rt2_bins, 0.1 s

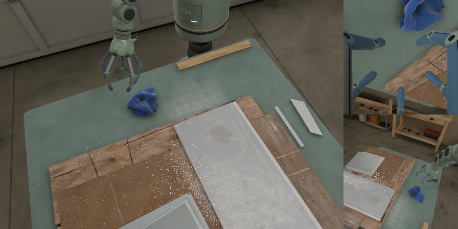R 647 -59 184, 40 -4 -92, 79 53 32, 94, tips 0 -53 192, 51 -16 192, 32 44 192, -31 43 191, -51 -17 191. Camera 1123 500 1011, -44 -31 -84, -47 88 -7

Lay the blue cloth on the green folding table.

1 128 128 128 128 128 128 122 128 128 128 128 128 128 128 128 128 128 128 128 128 128 128
